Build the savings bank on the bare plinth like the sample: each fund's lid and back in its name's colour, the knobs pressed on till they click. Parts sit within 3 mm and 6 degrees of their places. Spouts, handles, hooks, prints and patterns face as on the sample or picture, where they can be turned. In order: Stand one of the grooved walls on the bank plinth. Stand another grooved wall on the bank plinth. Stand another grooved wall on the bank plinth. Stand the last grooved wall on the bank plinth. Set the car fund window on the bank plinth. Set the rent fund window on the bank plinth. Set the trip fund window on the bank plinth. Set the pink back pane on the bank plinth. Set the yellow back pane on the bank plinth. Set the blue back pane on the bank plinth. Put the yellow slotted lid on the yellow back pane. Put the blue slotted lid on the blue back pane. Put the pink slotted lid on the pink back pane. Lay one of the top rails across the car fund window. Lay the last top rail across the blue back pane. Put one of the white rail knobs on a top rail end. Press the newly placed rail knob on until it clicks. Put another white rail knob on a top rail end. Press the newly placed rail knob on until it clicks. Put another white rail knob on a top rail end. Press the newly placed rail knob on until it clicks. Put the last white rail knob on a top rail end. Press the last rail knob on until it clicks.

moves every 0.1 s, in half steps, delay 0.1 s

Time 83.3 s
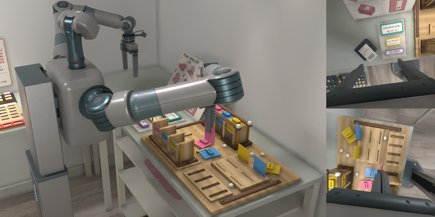C527 R545714618502600495411500454002e549627538 L455701749500600500546500411128e371619756

R417478605498500499500
R417478605498500499500
R417482605498500499500e485476635
R417484605498500499500e476478637
R416488607498500499500e471482637
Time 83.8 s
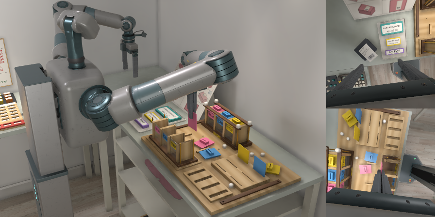C527 R528710641504600493411500454002e547621566 L455701749500600500546500411128e371619756

R416490607498500499500e465490635
R417494605498500499500e460496632
R421500601498500499500e456502627
R430508588498498499500e458508611
R443516570
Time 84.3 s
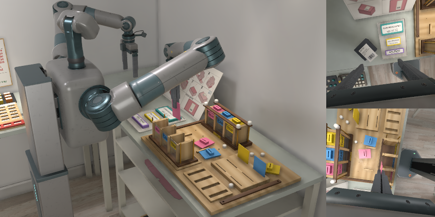C527 R512710662505599491411500454002e540619589 L455701749500600500546500411128e371619756

R464524543
R481524519
R495518504
hold
hold
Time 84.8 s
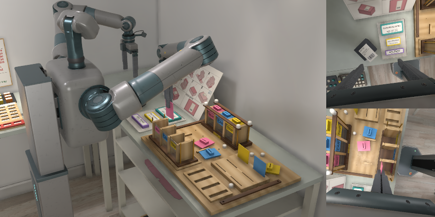C527 R507714669505599491412500453002e536622601 L455701749500600500546500411128e371619756

hold
R498508496
R498516496498500499500
R498522496
R500520497
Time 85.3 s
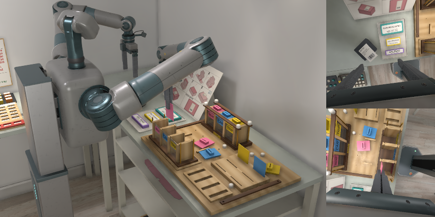C527 R506716669505599490412500453002e536623601 L454701749500600500546500411128e371619756

R498518499
R498514499
R498512499
R500512497502502501500
R501512496505502504500
